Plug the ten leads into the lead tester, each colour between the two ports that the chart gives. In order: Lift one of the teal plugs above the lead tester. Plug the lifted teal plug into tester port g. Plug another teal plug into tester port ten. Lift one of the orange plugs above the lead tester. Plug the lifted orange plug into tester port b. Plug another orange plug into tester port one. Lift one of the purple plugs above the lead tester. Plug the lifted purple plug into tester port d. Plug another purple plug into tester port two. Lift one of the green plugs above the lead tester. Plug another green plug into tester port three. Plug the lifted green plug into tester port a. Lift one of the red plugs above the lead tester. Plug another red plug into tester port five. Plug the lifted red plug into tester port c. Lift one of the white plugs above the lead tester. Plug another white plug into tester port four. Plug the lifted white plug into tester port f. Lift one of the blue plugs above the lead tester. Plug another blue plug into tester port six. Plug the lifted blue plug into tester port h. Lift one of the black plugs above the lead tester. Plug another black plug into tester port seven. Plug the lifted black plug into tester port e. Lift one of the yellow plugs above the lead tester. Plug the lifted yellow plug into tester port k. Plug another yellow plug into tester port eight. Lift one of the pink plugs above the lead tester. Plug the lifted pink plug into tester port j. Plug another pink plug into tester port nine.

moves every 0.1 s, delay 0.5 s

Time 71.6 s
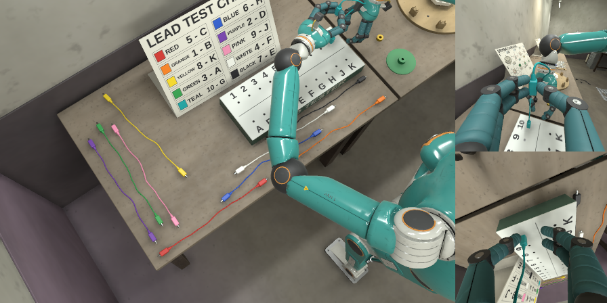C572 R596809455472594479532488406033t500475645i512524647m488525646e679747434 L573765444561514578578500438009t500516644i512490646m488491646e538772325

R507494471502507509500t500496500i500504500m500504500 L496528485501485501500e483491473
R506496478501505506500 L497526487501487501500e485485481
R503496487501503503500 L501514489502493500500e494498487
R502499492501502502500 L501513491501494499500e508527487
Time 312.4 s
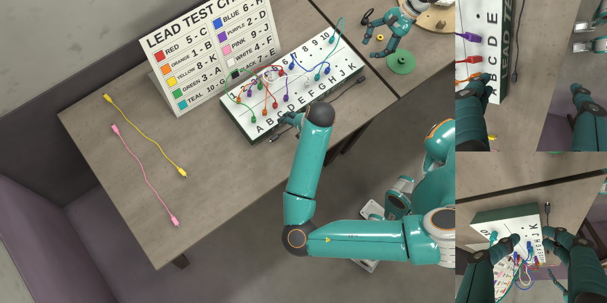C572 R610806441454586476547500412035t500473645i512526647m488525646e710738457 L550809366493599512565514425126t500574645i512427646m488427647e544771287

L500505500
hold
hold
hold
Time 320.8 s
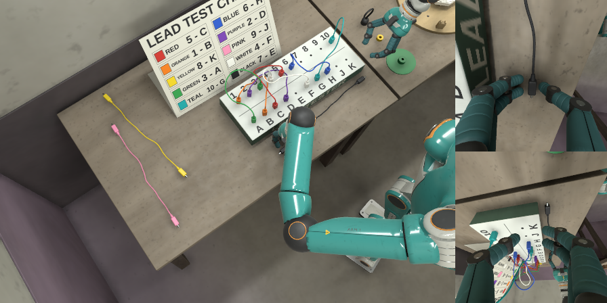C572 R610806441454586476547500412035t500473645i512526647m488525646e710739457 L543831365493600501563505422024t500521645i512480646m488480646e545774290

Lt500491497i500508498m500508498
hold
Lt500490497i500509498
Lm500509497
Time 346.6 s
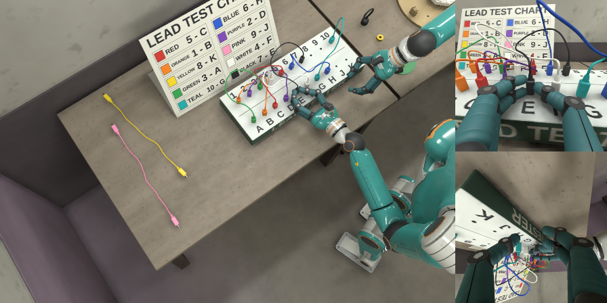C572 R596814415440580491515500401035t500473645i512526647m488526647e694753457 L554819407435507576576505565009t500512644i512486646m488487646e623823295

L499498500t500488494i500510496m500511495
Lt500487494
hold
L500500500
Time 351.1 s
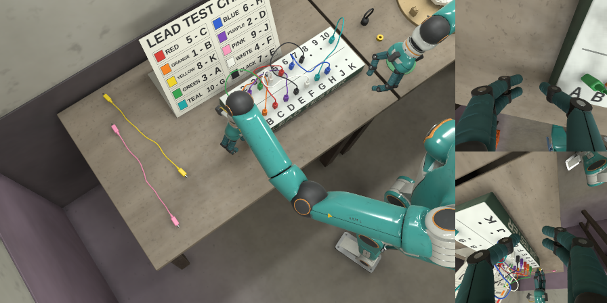C572 R610806413459590485535500406035t500473645i512526647m488526647e698739458 L506819365500600492569506572027t500522645i512478647m488478647e550776311

B515531500
B517533499
B517535499
B517535500
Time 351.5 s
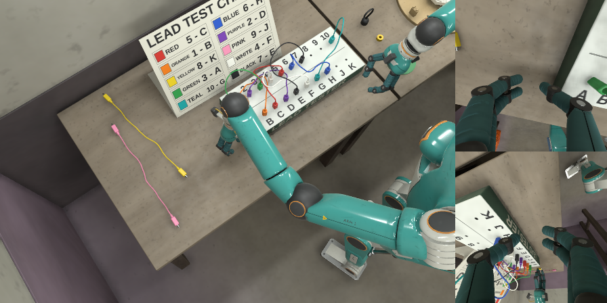C572 R607806411459590485535500406035t500473645i512526647m488526647e694739456 L503818364500600492569506572027t500522645i512478647m488478647e546776309

B517534500
B516532500
B514529500
B512525500
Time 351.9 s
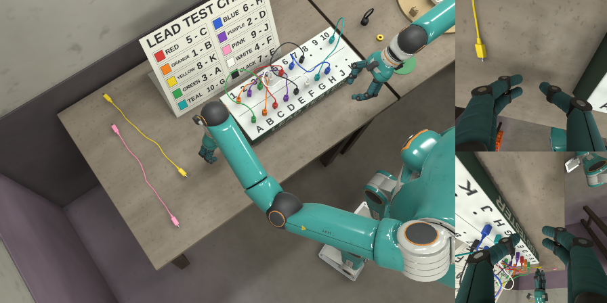C572 R593806404459590485535500406035t500473645i512526647m488526647e680739450 L488818357500600492569506572027t500522645i512478647m488478647e533776303

B510520499
B507514499
B504508500
hold
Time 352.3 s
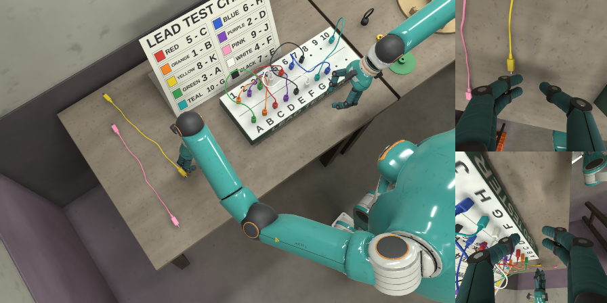C572 R577806397459590485535500406035t500473645i512526647m488526647e665739443 L473819350500600492569505572027t500522645i512478647m488478647e517776296

hold
L501502500
L500507500
L498514499500501500500t500497499i500503499m500503499
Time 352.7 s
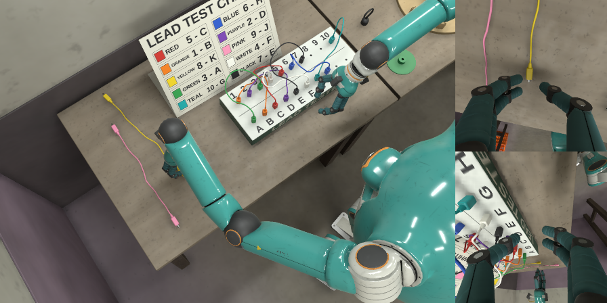C572 R568806393459590485534500406035t500473645i512526647m488526647e656739439 L464819346500600493569505572027t500522645i512478647m488478647e508776292

L497518498t500498500i500502500m500502500
L498519499t500496499i500504499m500504499
L500518499t500492497i500507498m500507498
L500513500t500501500i500500501m500500501
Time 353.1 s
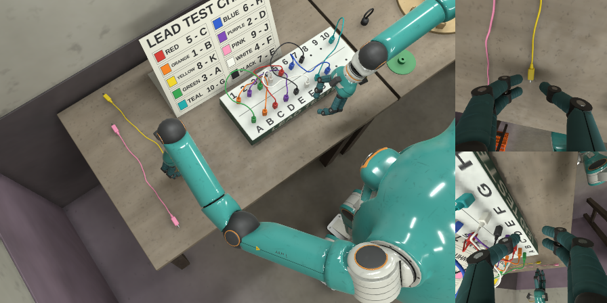C572 R568806393459590485534500406035t500473645i512526647m488526647e656739438 L464819346500600492569506572027t500522645i512478647m488478647e508776292

L499508499t500503502i500498501m500498501
L499506500
L500508500t500502501
L501507500
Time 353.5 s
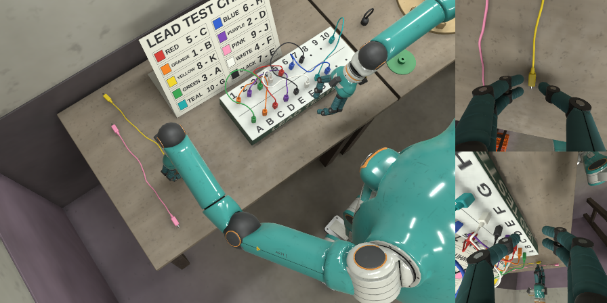C572 R568806393459590485534500406035t500473645i512526647m488526647e656739438 L463826345500600492570506571023t500520645i512481646m488481646e509778292

L501504500
L500504499t500496500i500505500m500505500
hold
Li500505500m500505500
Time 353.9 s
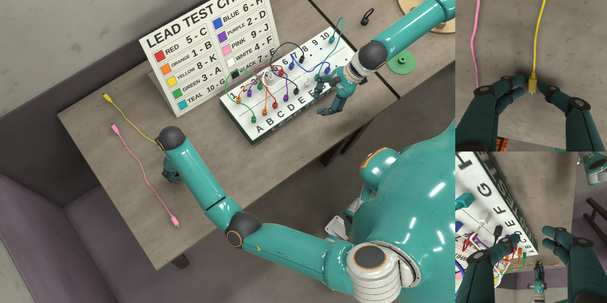C572 R568806393459590485534500406035t500473645i512526647m488526647e656739438 L462830345500600492570506571022t500520645i512481646m488481647e509779292

Lt500496500i500505500m500505500
Lt500496500i500505500m500505500
Lt500496500i500505500m500505500
L499504498t500499500i500501500m500501500
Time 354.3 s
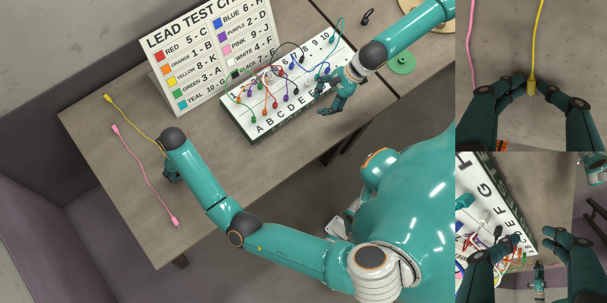C572 R568806393459590485534500406035t500473645i512526647m488526647e656739438 L463831345500600493570505571021t500519645i512481647m488482647e510780292

Lt500494498i500505498m500505498
Lt500488495i500509496m500509496
Lt500484493i500512495m500512495
Li500511495m500511495
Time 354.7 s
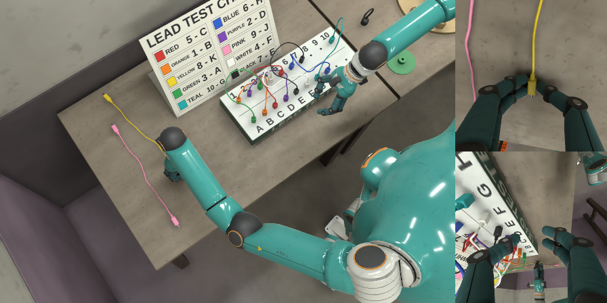C572 R568806393459590485534500406035t500473645i512526647m488526647e656739438 L463831346500600493570505571013t500517645i512487647m488487647e510780292

Lt500485494i500511495m500511495
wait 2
L499502498t500492497i500506498m500506498
L499501498t500500499i500500501m500500501
L498500499t500502500i500498500m500498500
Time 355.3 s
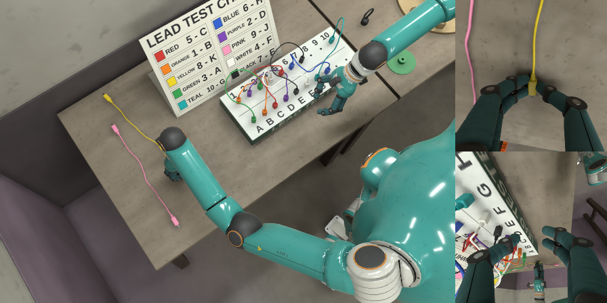C572 R568806393459590485534500406035t500473645i512526647m488526647e656739438 L463831346500600493570505571009t500515644i512489646m488489646e510780292

L497499501t500503500i500497500m500497500
L498501501t500503500i500496499m500497499
L500503501t500502500
Li500496500m500495500
hold
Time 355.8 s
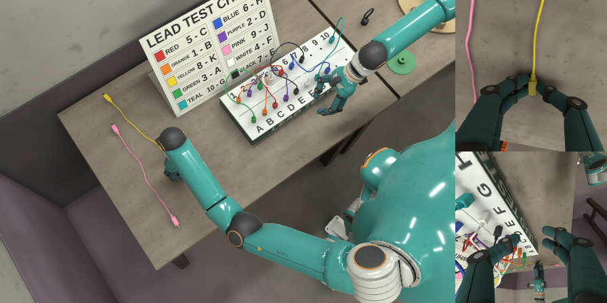C572 R568806393459590485534500406035t500473645i512526647m488526647e656739438 L463831345500600493570505571010t500516645i512489647m488489647e510780292

Lt500500502i500503501m500504501
Lt500499501m500505500
Lt500498502i500505500
Lt500497501i500506500m500506500
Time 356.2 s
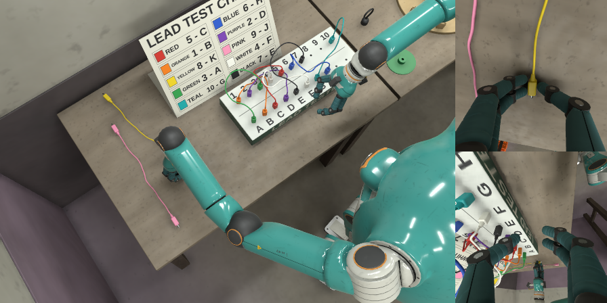C572 R568806393459590485534500406035t500473645i512526647m488526647e656739438 L462832346500600493570505571016t500518644i512486646m488486646e510779293

Lt500499501i500506500m500506500
Lt500498499i500503499m500503499
Lt500492496i500507496m500506496
Lt500485494i500510495m500510495
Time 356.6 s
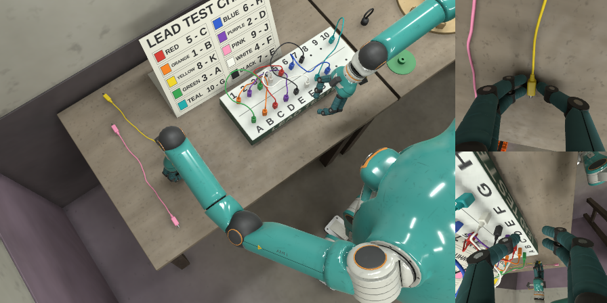C572 R568806393459590485534500406035t500473645i512526647m488526647e656739438 L462831346500600493570505571016t500517644i512484647m488485647e510779293

Lt500484493i500511495m500511495
hold
L500497499i500511495
L500489499500500500500t500486494
